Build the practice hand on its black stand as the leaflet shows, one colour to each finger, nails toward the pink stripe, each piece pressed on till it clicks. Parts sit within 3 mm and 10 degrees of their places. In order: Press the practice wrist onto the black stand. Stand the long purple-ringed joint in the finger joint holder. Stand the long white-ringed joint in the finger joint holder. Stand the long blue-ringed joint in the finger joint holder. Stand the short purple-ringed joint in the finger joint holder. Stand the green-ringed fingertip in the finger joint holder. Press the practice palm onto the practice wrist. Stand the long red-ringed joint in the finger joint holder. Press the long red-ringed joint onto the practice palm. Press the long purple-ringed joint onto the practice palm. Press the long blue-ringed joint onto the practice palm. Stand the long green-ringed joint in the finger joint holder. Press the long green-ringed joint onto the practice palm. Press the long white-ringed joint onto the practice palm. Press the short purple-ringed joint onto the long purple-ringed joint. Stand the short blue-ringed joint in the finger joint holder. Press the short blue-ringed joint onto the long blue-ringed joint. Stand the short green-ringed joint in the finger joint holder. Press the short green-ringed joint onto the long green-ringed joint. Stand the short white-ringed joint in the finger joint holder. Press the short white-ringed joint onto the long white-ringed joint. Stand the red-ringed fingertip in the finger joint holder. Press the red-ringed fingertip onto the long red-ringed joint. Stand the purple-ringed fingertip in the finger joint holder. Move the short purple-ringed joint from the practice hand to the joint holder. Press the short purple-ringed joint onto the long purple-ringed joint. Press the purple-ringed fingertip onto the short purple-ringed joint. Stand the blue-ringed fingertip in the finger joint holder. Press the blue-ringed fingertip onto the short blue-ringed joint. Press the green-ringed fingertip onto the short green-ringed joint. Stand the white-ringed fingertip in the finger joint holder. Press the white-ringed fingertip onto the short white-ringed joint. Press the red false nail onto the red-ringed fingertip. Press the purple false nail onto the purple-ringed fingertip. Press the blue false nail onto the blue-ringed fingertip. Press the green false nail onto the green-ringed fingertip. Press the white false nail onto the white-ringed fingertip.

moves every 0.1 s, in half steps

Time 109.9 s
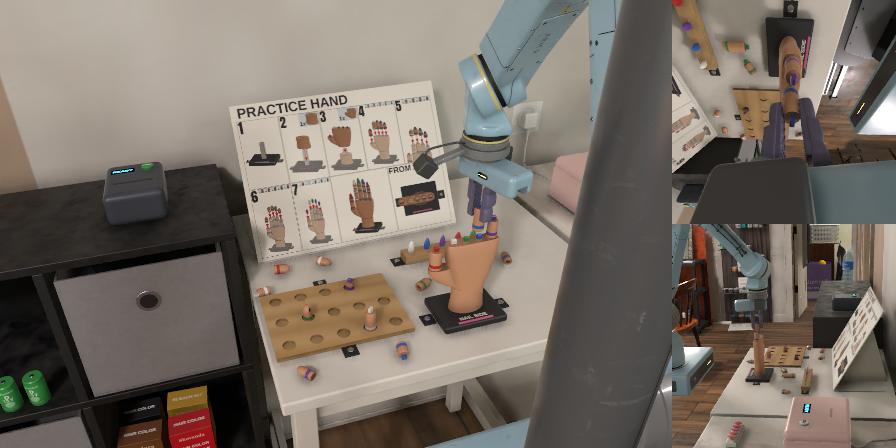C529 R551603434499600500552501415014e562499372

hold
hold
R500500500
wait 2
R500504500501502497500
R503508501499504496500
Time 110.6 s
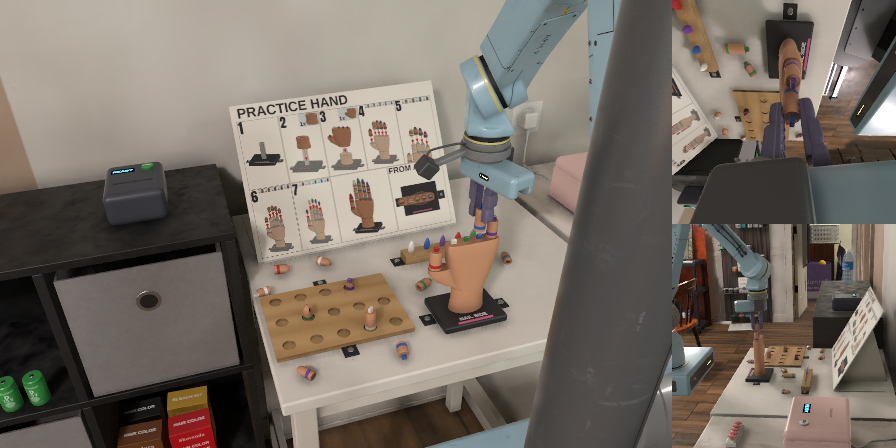C529 R551604434500600500552500414014e562500372

R503508501
R503508501
R500512500
R500516500
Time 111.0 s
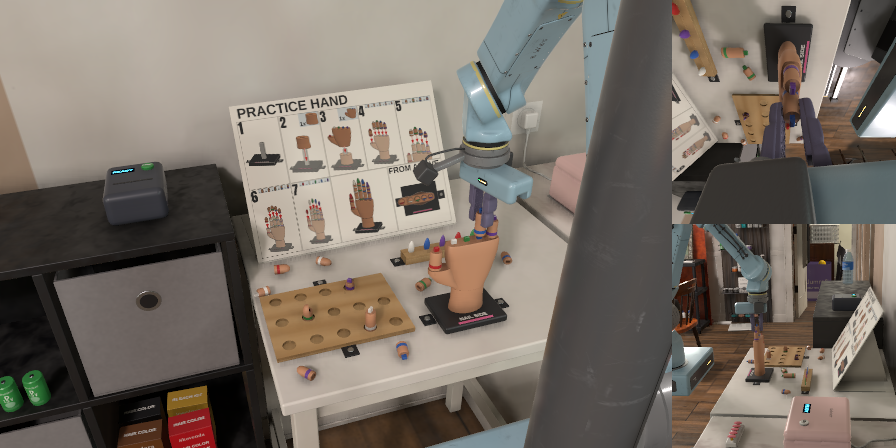C529 R552606434501600500550499414014e561500374

R500518500
R500520500
R500518500
R500514500
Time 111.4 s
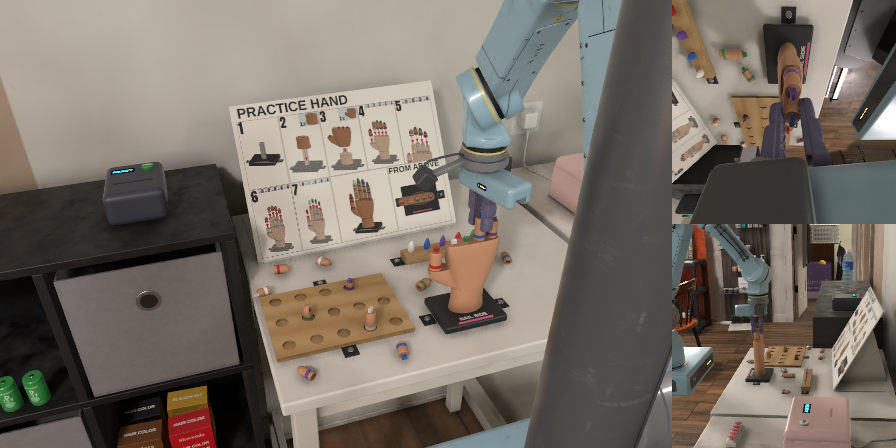C529 R552607434501600500550499414014e561501375

R500510500
R500506500
R500502500
R500500500
R500498500
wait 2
R500500500
R500500500500500500510
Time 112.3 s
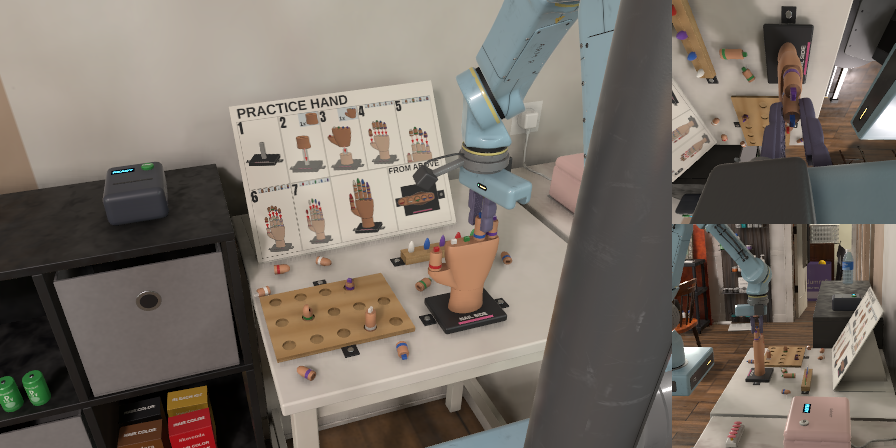C529 R552607434501600500550499414014e561501375

hold
R500502500
hold
hold
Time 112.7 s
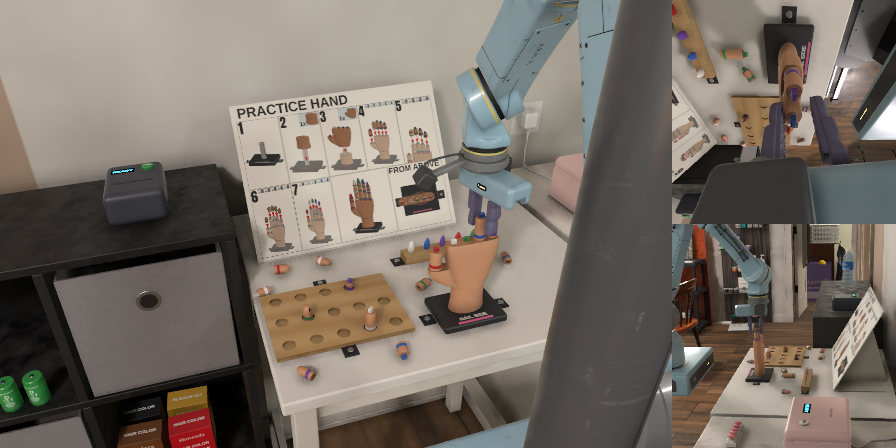C529 R552608434501600500550499414024e561501375

R499500503
R499498506
R498488504500502500500
R498472504500506500500
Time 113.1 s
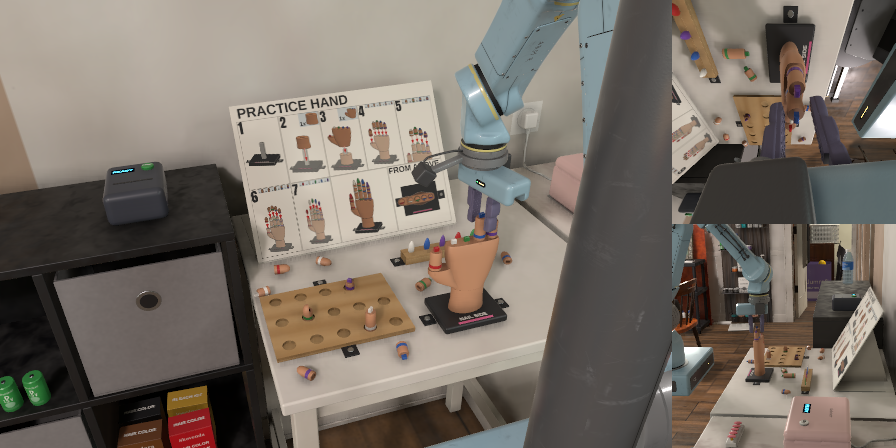C529 R551606435501600500549499413024e561501375

R498452508500520500500
R498442518500538500500
R494460528501558502500
R492484536501576502500
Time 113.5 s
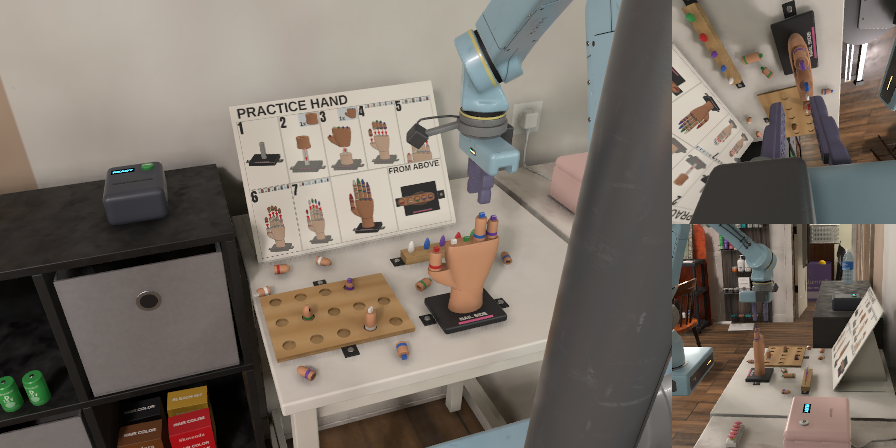C529 R550596440501600500517500401024e561500372

R492504539500582500500
R493516540500584500500
R493542540501584502500
R493568540503584501500e471530562
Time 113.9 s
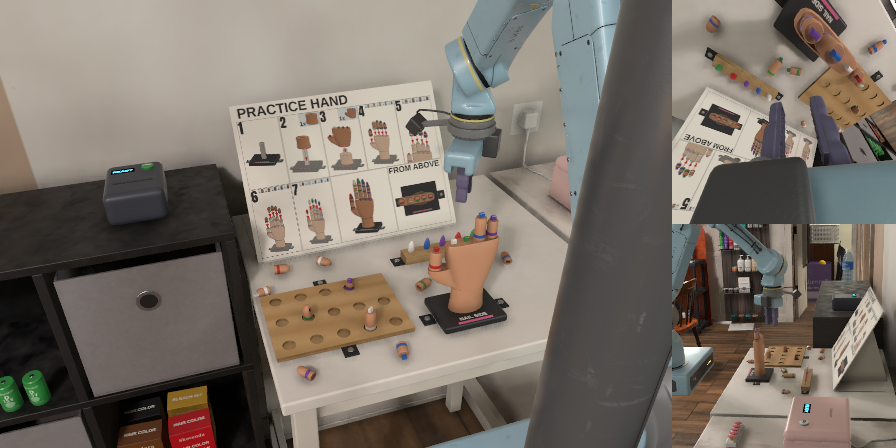C529 R549601447501600499461500408024e556503381

R491588542503584501500
R493602540501584502500
R492610536501578502500
R495608532501568502500
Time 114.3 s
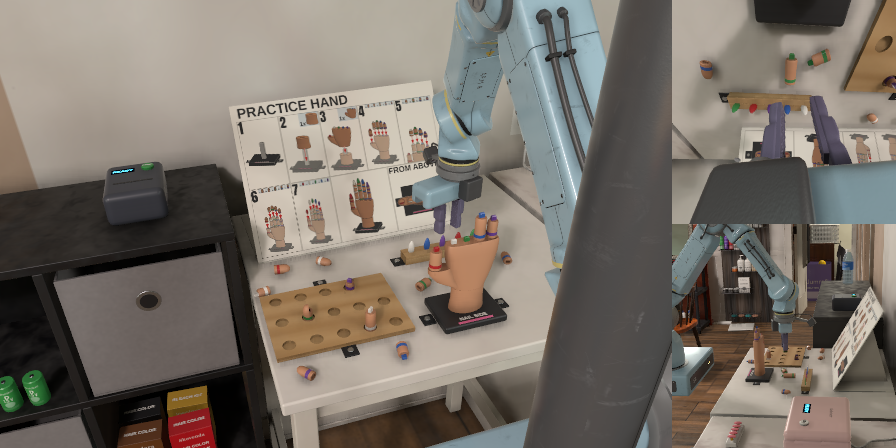C529 R547625457500600500412500453024e547513397

R497598521500548500500
R499582513502526499500
R501554504503510501500
R500528500
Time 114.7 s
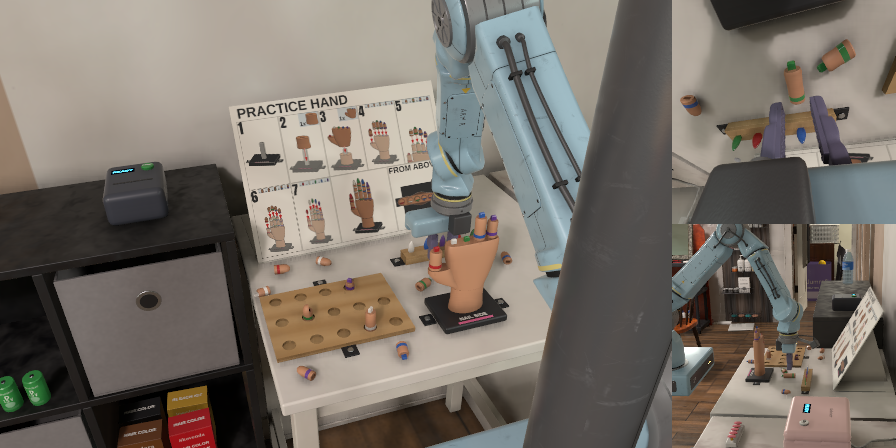C529 R547640459500600500405500470024e541524408

R500510500
hold
hold
R501506497
R498514494500502500500
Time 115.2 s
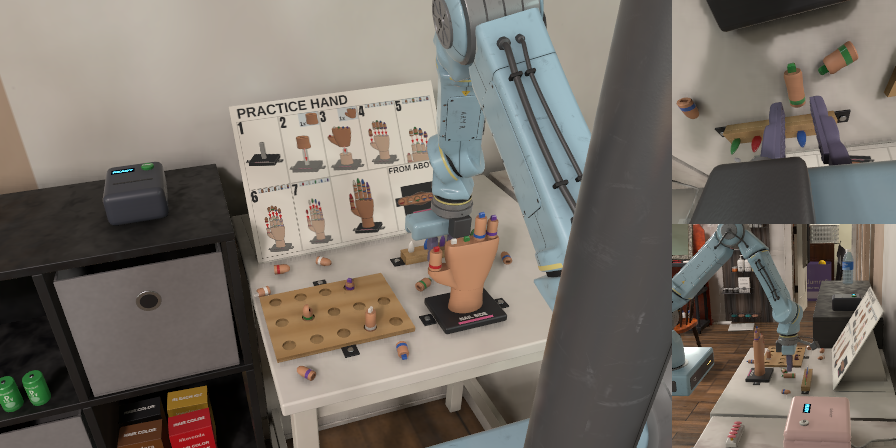C529 R547641459500600500405500470024e541525409

R498526494
R498536497
R500532500
R500520500500500500490
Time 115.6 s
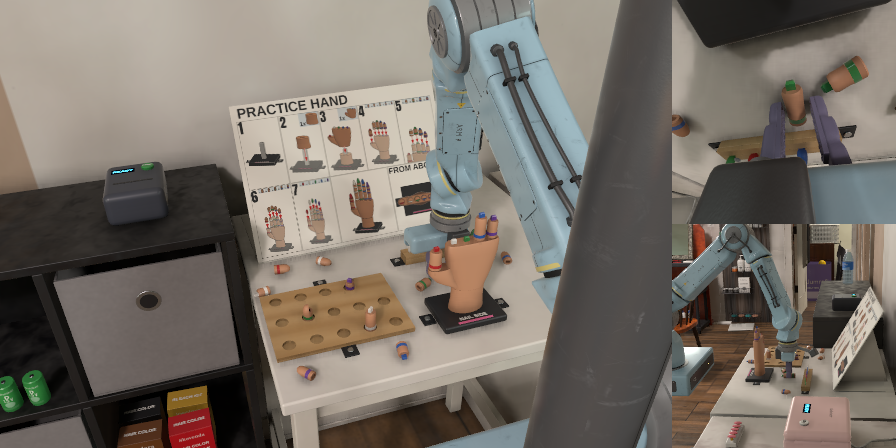C529 R546647458500600500404500471024e541528413

hold
hold
R500502500
R500500500
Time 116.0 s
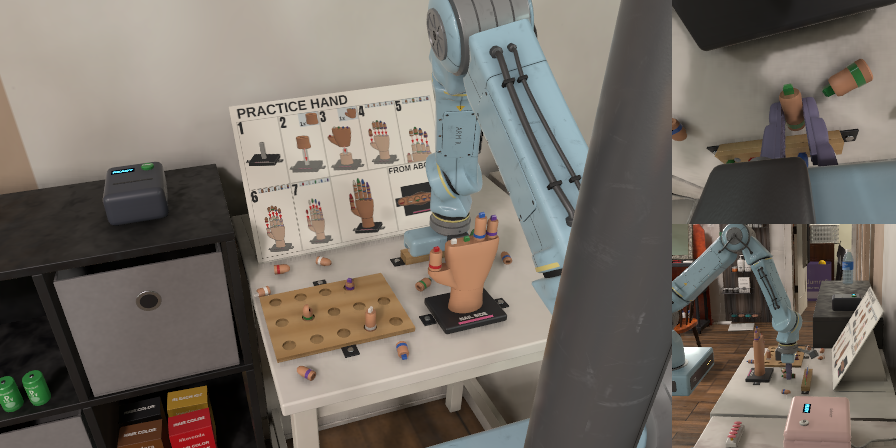C529 R546648458500600500404500471017e541529413

R500496500500500500496
R500486500e510490493
R502462499e510476479
R503436501500498500500
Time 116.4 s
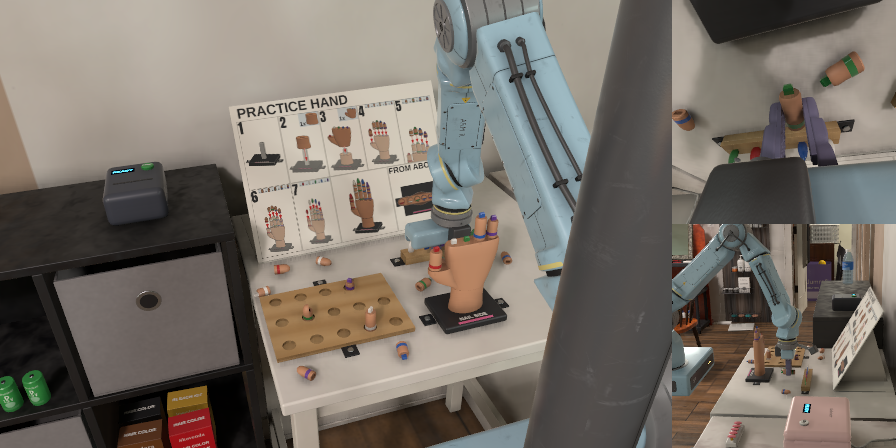C529 R547642458500600500404500470017e542526411

R509414499500490500500
R523408499500478500500
R546414501500458500500
R565428501499440498500
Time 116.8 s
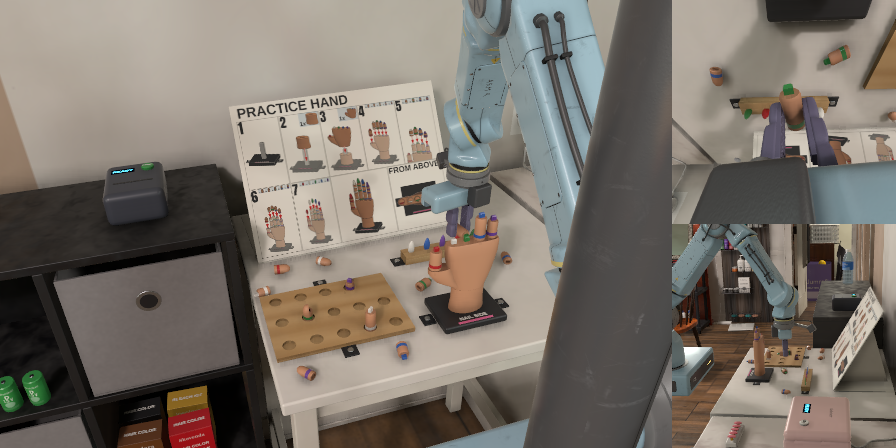C529 R554623458500600501414500448017e548516401

R575450501499432498500
R572476501499432498500
R553498501499450498500
R534514501500470500500
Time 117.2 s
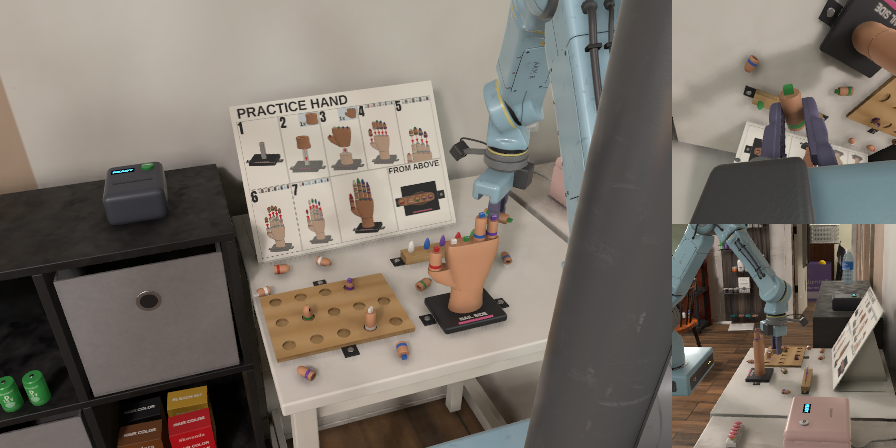C529 R567619458500600501444501417017e560512398

R514540500500486500500
R504564502
R499584503
R500592500e507544558
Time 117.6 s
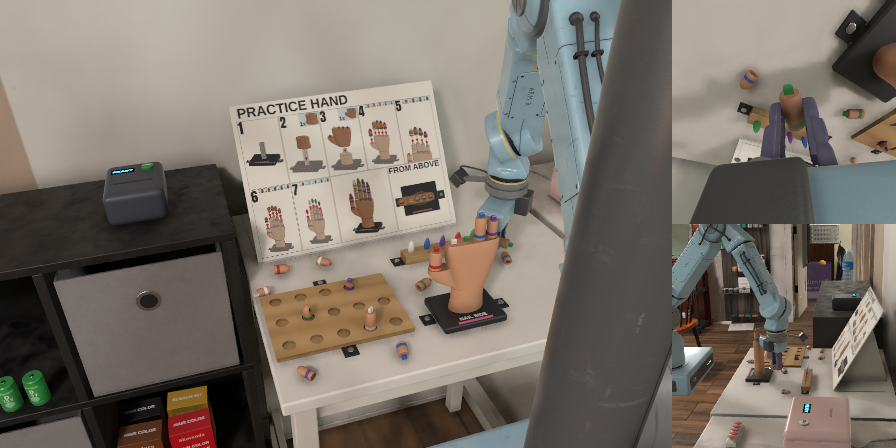C529 R568634459500600500447500415017e561518407

R500586500
R502572499
R499548498
R500524500
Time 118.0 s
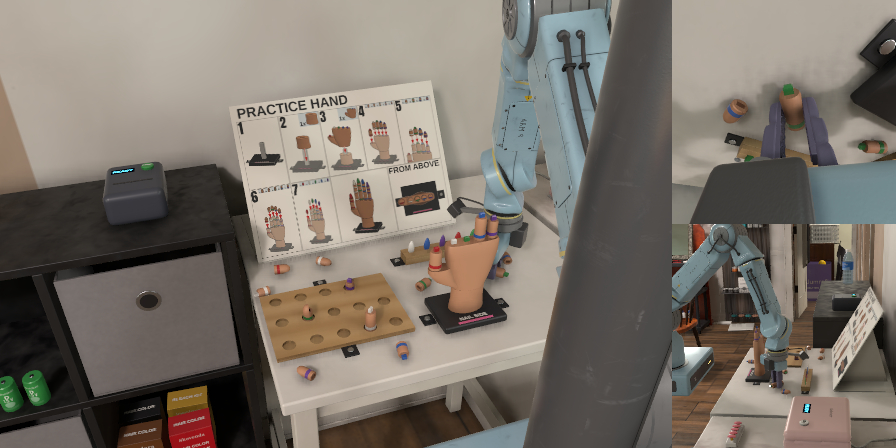C529 R568648459500600500447500415017e562526416

hold
R500502500
hold
hold
R500500500500500500510
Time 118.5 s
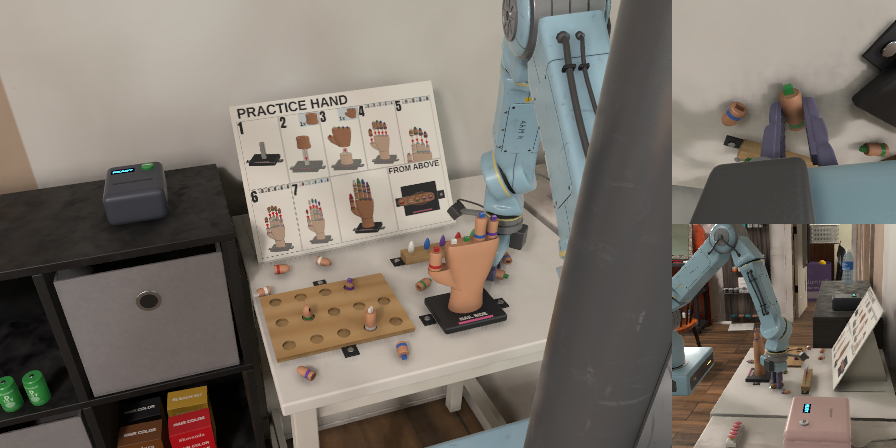C529 R568648459500600500447500415017e562526417

hold
hold
hold
hold
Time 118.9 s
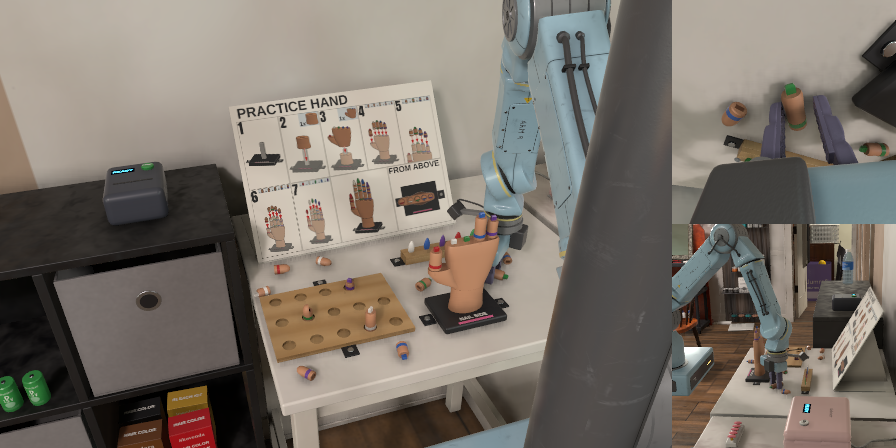C529 R568648459500600501447500415027e562526417

R501500502
R503498505
R502494503
R501484502
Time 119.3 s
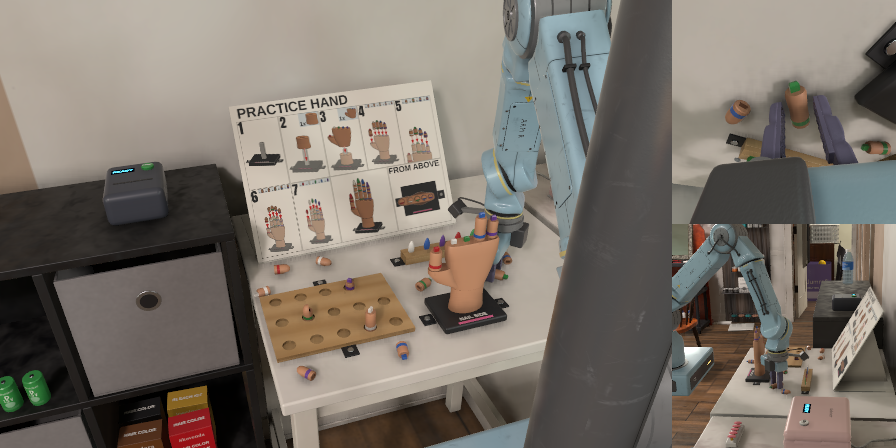C529 R569647459500600500447500415027e562526417

R500460500
R500434500500498500500
R499414498500494500500
R501404497501484502500
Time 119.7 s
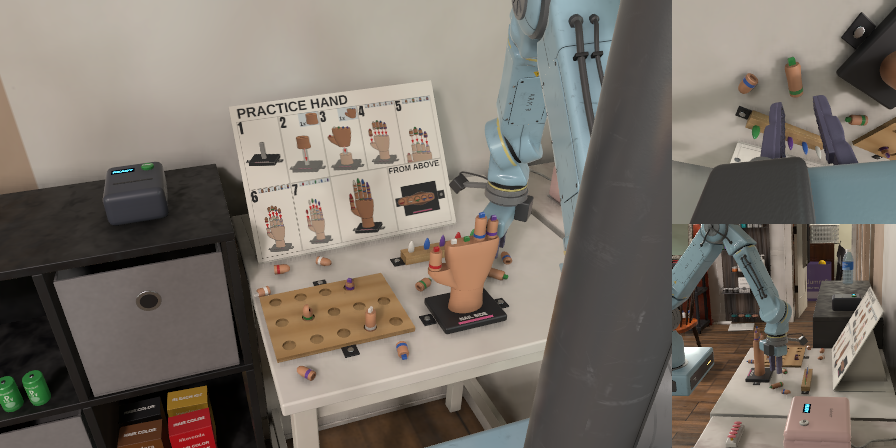C529 R569632459500600501450501413027e562519409

R502400496503464505500
R503408493504444507500
R502432492507430507500
R502460492512424507500
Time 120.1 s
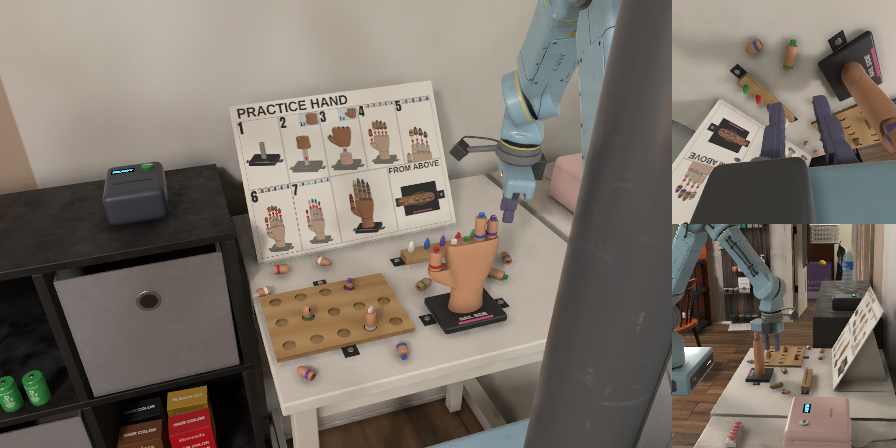C529 R569614458494600504492504400027e568509395

R503480493514420507500e547486474
R503494493515420505500e547494484
R503500493517422504500
R502500492517422504500
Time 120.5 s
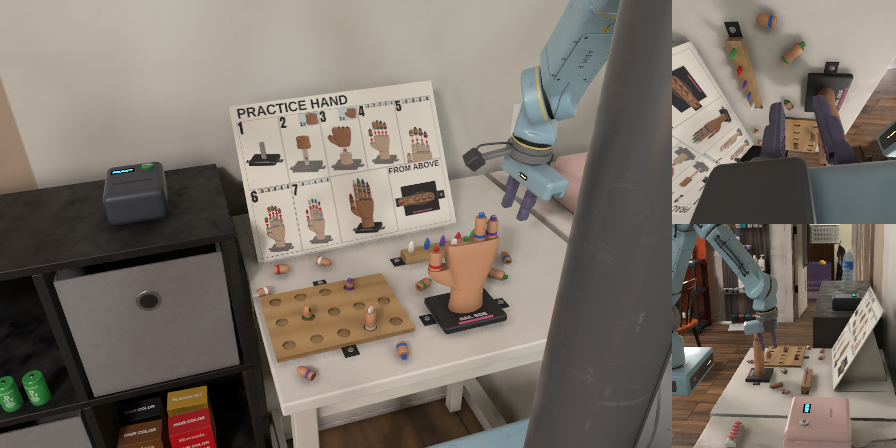C529 R570613456486599509543515411027e578507391

R503500491518422502500
R503502491523422502500
R502500492524420501500
R503500493525422498500
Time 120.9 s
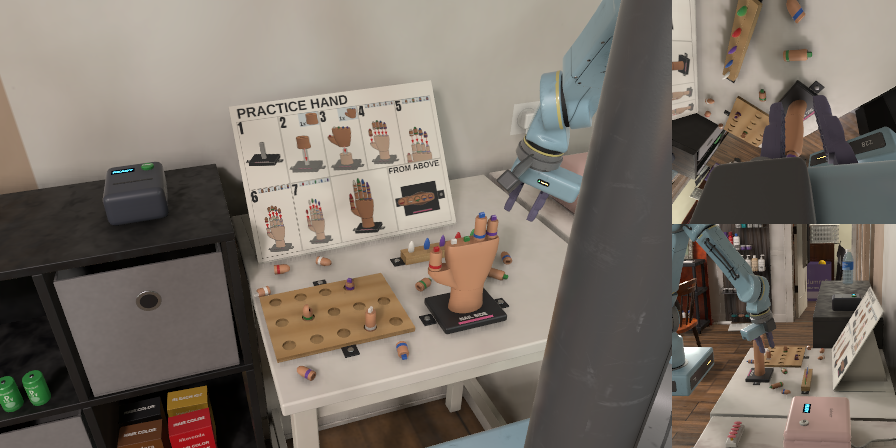C529 R570613454477596515588528461027e587507388

R503502493527424497500
R503502491529422498500e560508485
R503500491529424498500e564512485
R505500492531426496500e564514485
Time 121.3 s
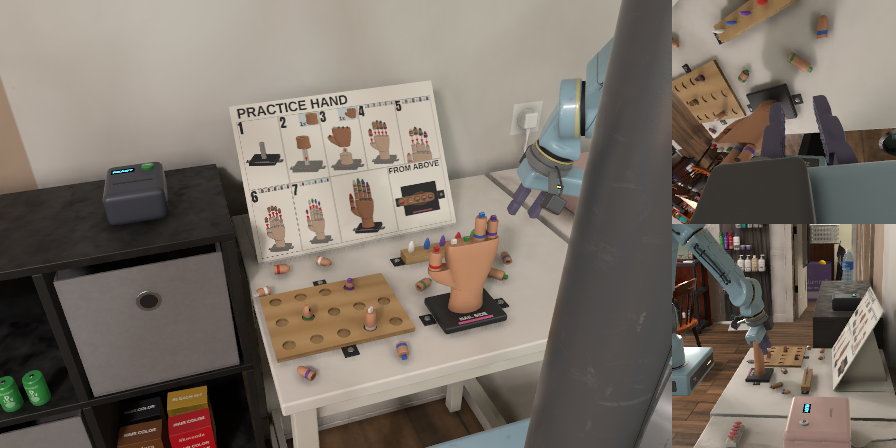C529 R571613452468593520594528521027e599509385

R502502492533426493500e564516485
R502506492536426493500
R503524493534430494500
R506548494533436493500
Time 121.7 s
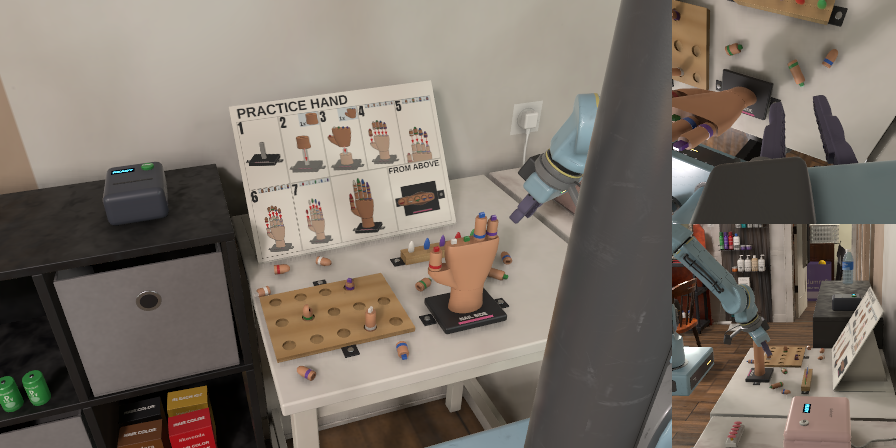C529 R572616451460588525568510572027e614514383

R501574494526454493500
R499590496517470496500
R501592497509484499500
R502578499
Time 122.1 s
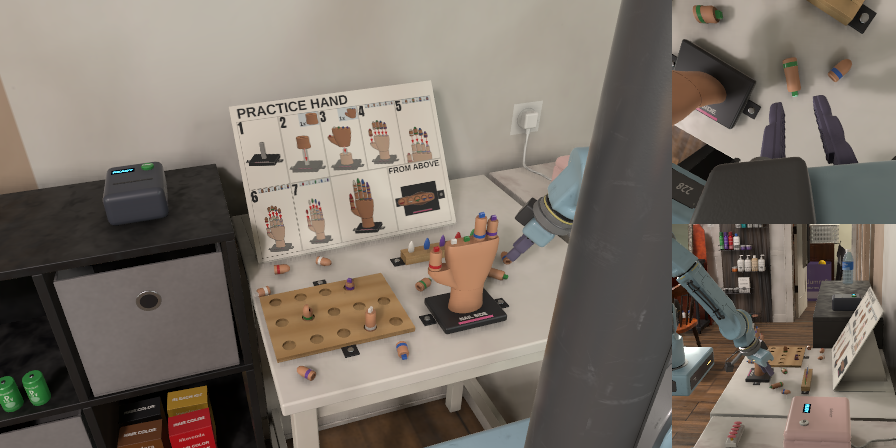C529 R572635450457586526552500585027e623526393

R500550500
R500526500
R502510499
hold
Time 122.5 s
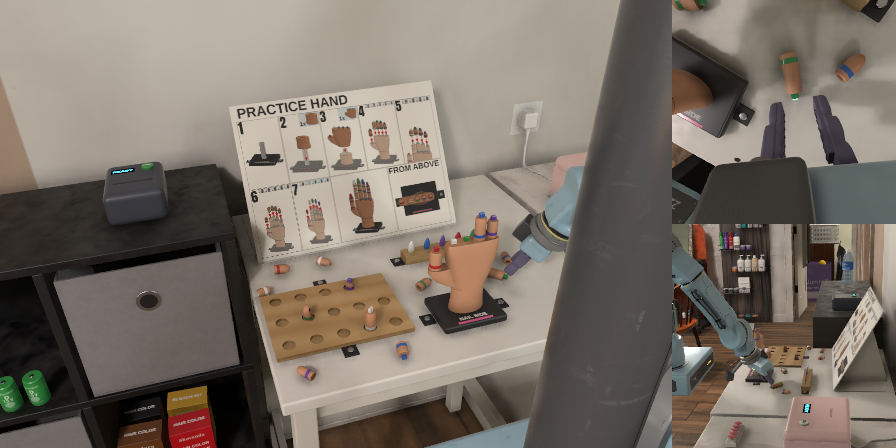C529 R572640450457586527553500585027e624530398

hold
R497504502
R493512504
R489522509499500498500
R486530511
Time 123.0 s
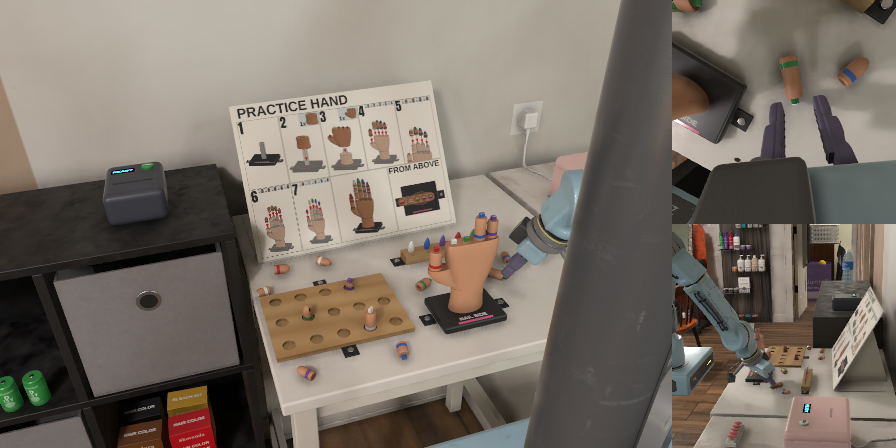C529 R570643451458587526553500585027e622532401

R487526509
R493516504500502500484
hold
hold
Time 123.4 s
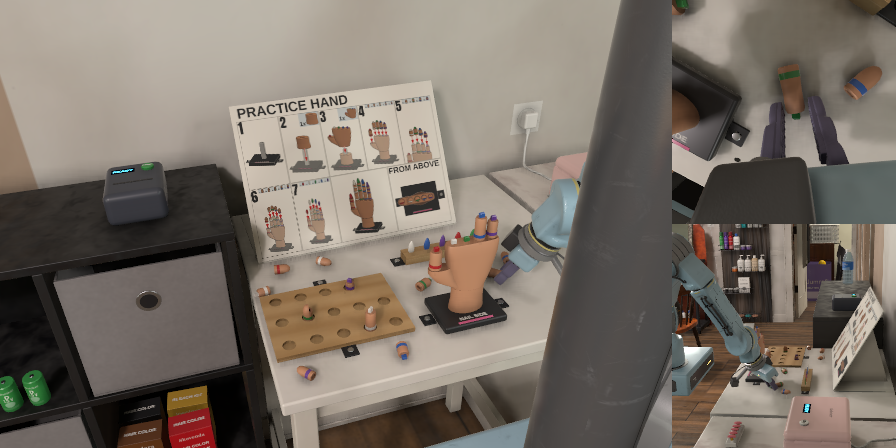C529 R569647452458587526554500584017e621534406

hold
hold
R500500500500500500493
hold
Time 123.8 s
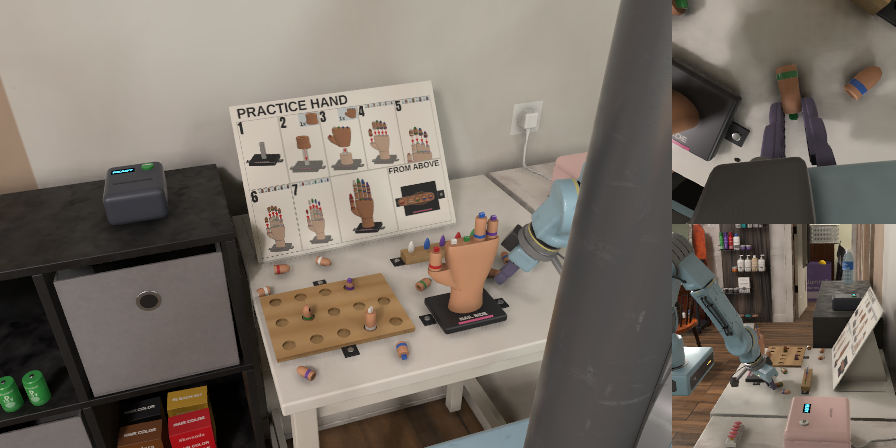C529 R569647452458587526554500584016e621534406

R500494500
R498482501
R500458500
R499432498
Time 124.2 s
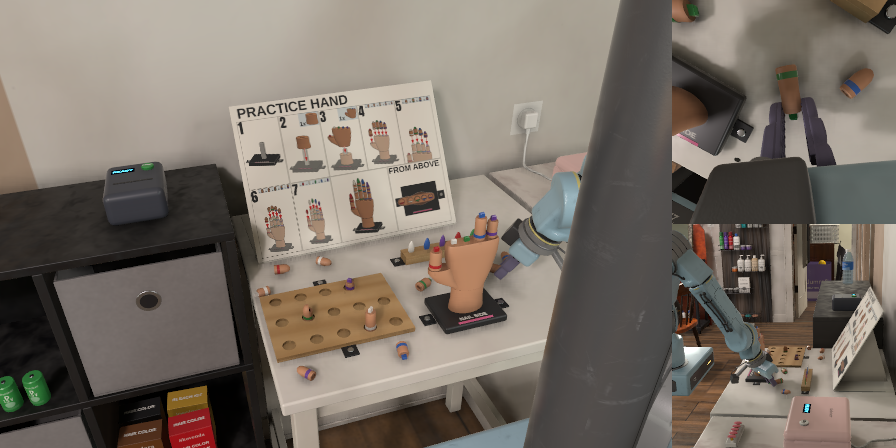C529 R568642452458587526554500584016e620531402

R493412497499498496500
R485402495498496487500
R467408490494494473500
R452416486494492461500e369420456
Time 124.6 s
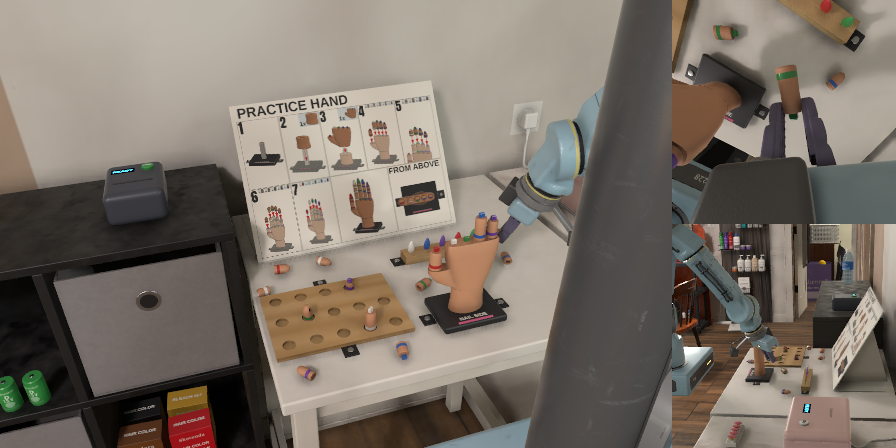C529 R565622451468591524551496586016e607514390

R444430484492490455500e377442465
R446448480489490450500e394464483
R444464484489490450500e416484502
R444470484487490451500e426496515
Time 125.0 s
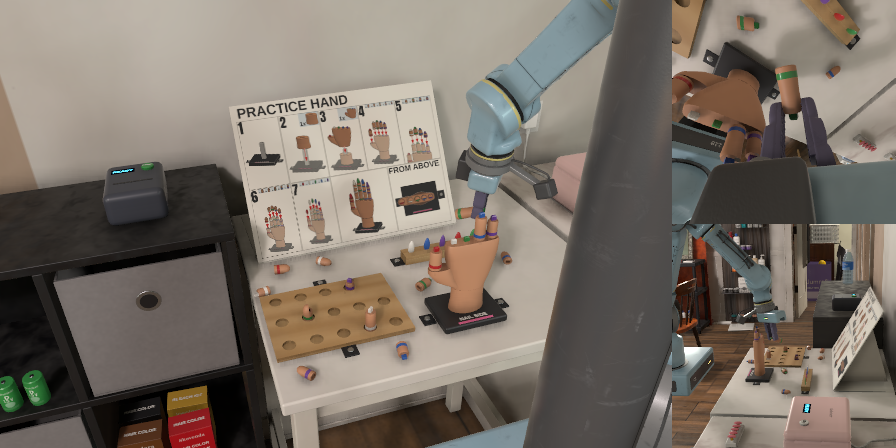C529 R553610447500599516541485590016e584505386

R446480483487490451500e429506530
R446494483486490452500
R446502483484490453500
R442512480483490452500
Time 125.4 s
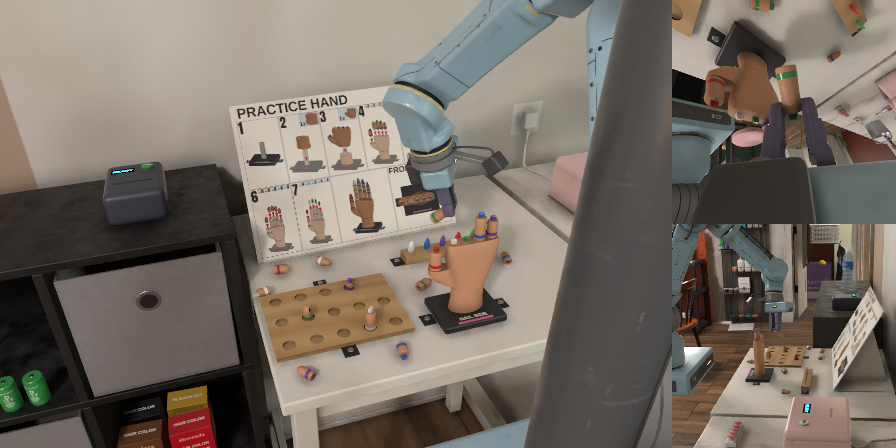C529 R542608443534594507528483594016e569508394

R439524480481490448500
R438534481478490448500
R434552479476490444500
R433574477475492443500
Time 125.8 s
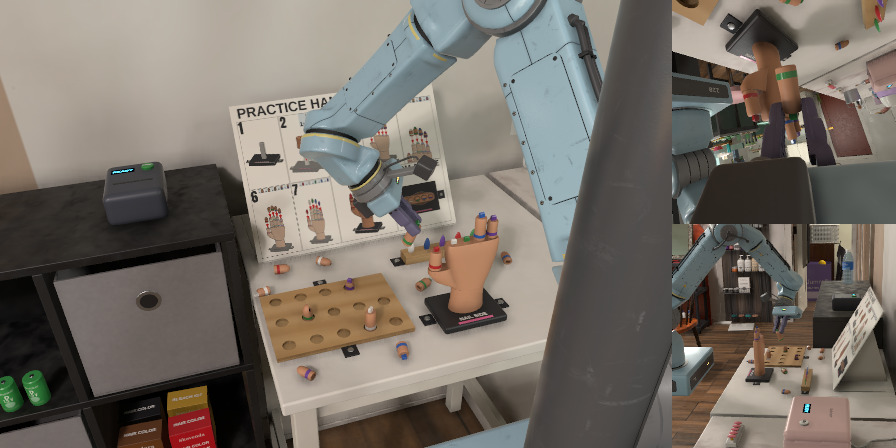C529 R530613439563577499516488598016e546522409

R438586478476494449500
R455586482480496463500
R475570490487496477500
R490544495
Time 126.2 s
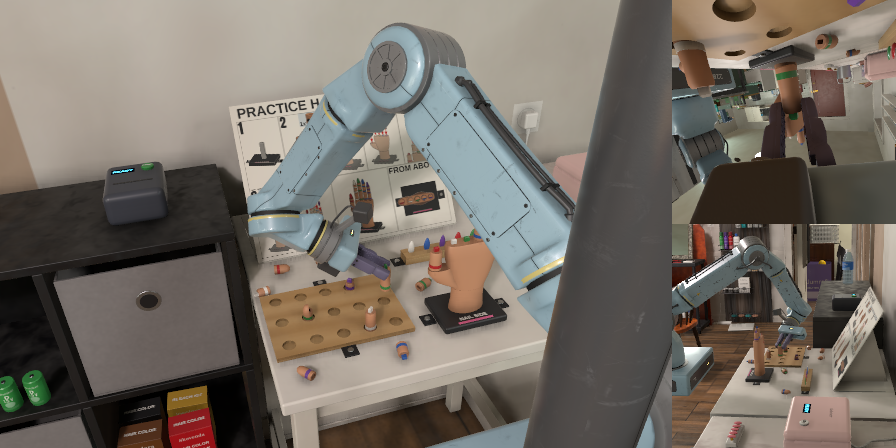C529 R518632435586550492509500600016e522545417

R496520498499500498500e496520512
R502506499
hold
R500500500
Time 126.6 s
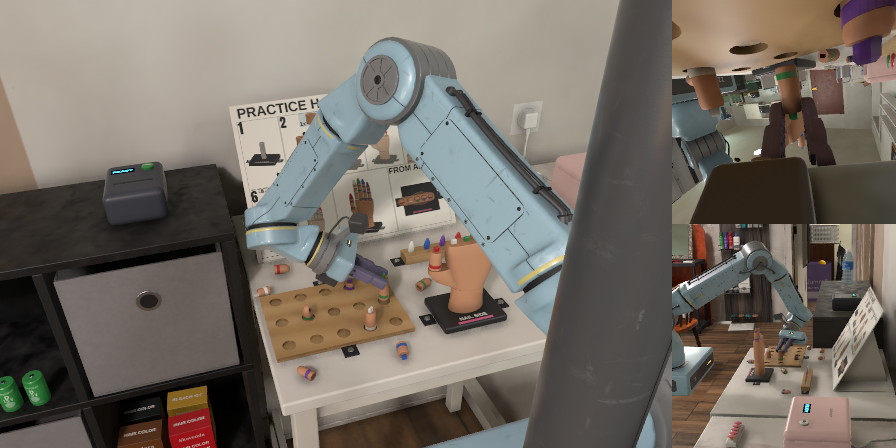C529 R517635435587549492509500600016e522547419

hold
R501500502
R502502503501500504500
R502506503502500506500
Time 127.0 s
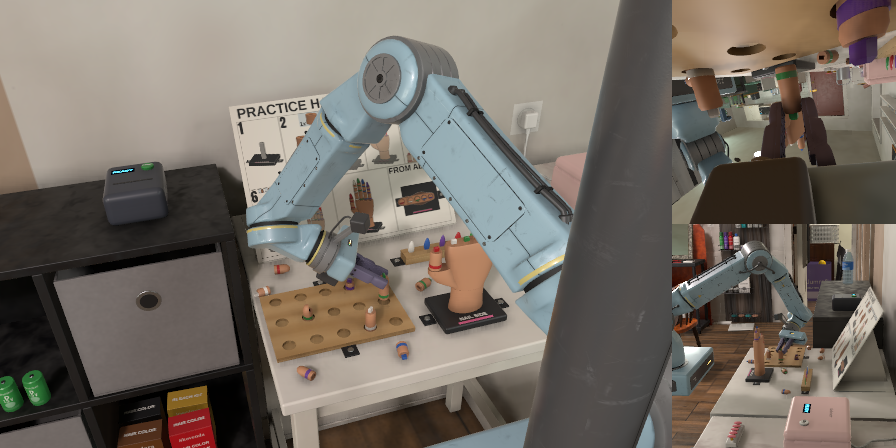C529 R518635435586551492509500600016e522547419

R502512503
R501516502
R500514500
R500508500
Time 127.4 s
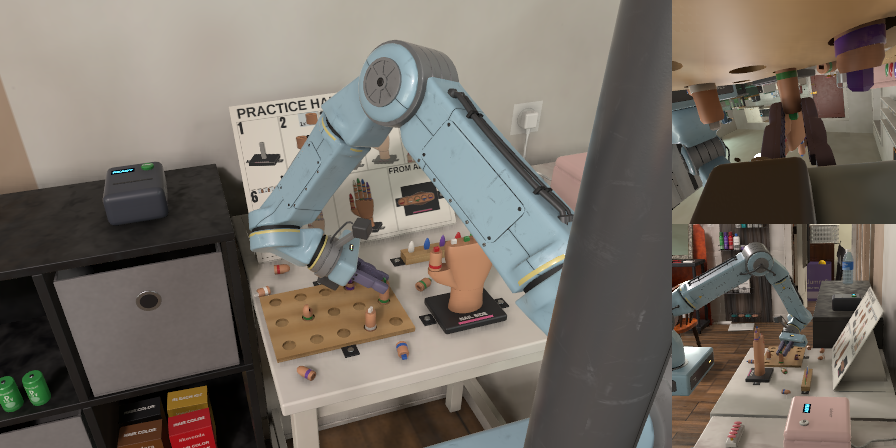C529 R518638435586551492509500600016e522548420

hold
hold
hold
R502500499500500500511
hold
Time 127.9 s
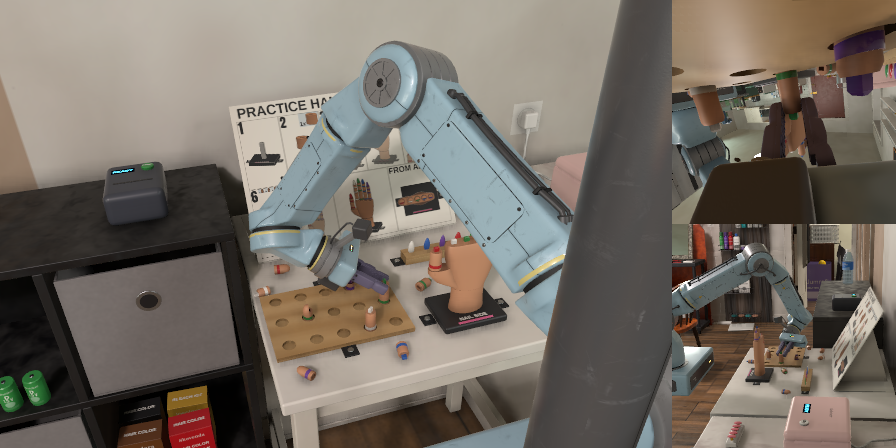C529 R518638435585551492509500600018e522549420

R500500500
hold
R499500498
R499500496
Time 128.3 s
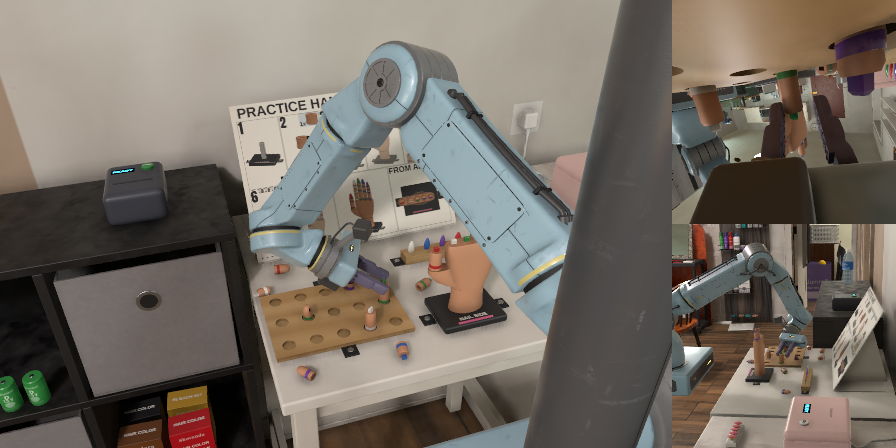C529 R518638435585551492509500600027e522549420

R497496495
R493488497501500502500
R493482500506504506500
R491478501514510515500
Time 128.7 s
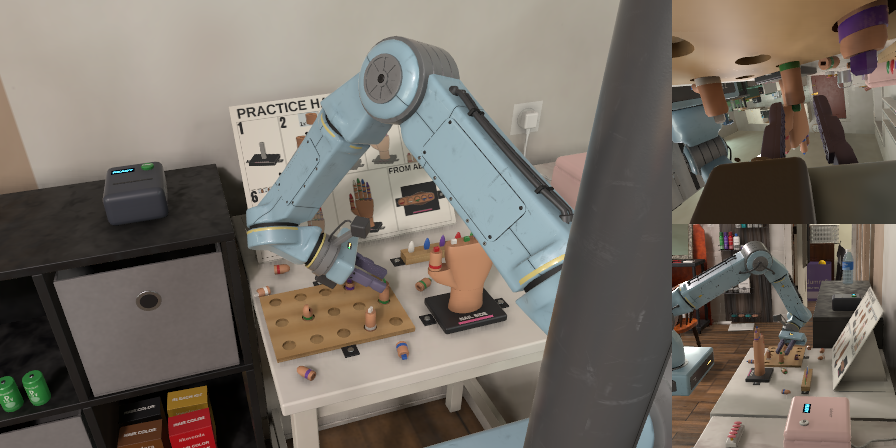C529 R517636435584553492511498599027e523547419

R489480502525516524500
R494488502535526535500
R499498503540534543500e579454504
R502500503541540548500
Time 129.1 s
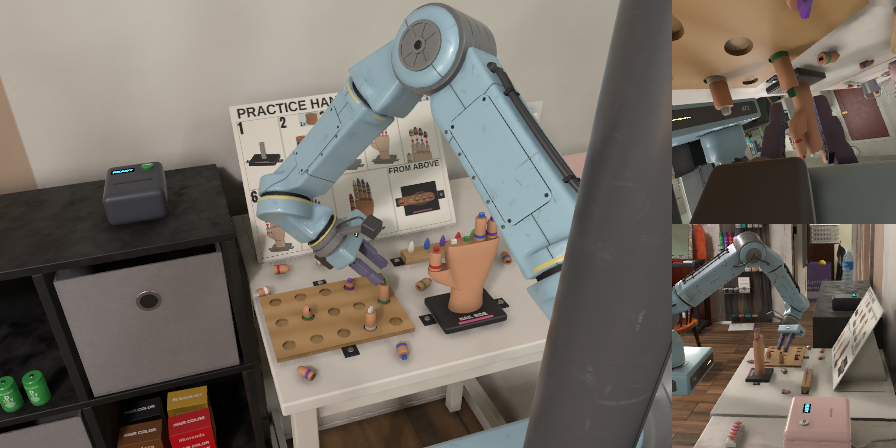C529 R516634435568573493531480593027e535537419

R499500503537544550500
R497500502532548549500
R499500503527550549500
R499500503523552550500e585468488
